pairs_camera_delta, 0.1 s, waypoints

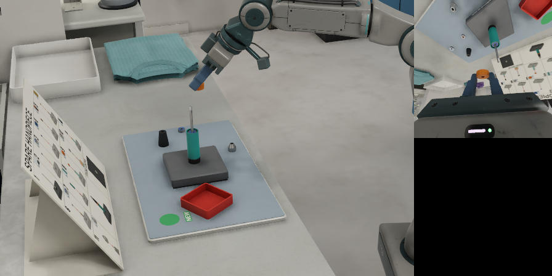R -22 -131 1593, -58 63 52, -26 46 -85, 27. Base. Camera 852, -5 -88 -47

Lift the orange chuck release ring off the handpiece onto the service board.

position x=+31 y=-3 z=+71 rotation rx=-0.3 ry=+0.0 rz=+0.3 grip=-9 | base forward=+1 left=+0 turn_left=+0.0
